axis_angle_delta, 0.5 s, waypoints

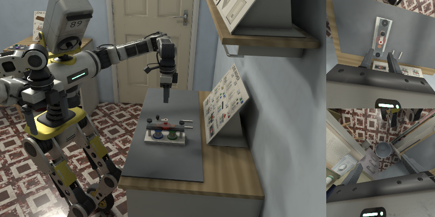R 278 -292 1080, 0 0 -100, 0 100 0, 110. L 436 182 996, 0 0 -100, -39 92 0, 40. Base. Camera 922 -746 1539, -41 76 -50, 87 49 2

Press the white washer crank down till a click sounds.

done
